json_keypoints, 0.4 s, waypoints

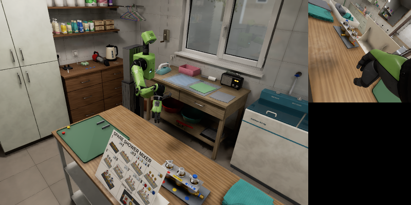R 589 -579 996, -1 0 -100, 41 -91 -1, 32, tips 15 24 124, 24 70 126, 6 70 125, -10 40 66. Base. Camera 1224 -1602 1775, -48 74 -47, 83 56 3
{"arm": {"points": [590.0, -579.0, 1116.2, 578.7, -555.1, 996.3, 599.7, -602.1, 996.1], "thumb": [15.2, 23.5, 124.3], "index": [23.7, 70.2, 125.5], "middle": [6.4, 69.9, 125.4], "ring": [-9.9, 39.7, 65.7]}, "base": [0.0, 0.0, 0.000]}

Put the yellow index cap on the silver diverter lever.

{"arm": {"points": [590.2, -580.0, 1115.6, 578.7, -556.1, 995.8, 599.7, -603.0, 995.4], "thumb": [15.0, 23.3, 124.4], "middle": [6.2, 70.8, 125.9], "ring": [-9.9, 39.8, 65.0]}, "base": [-123.4, -3.5, 0.060]}
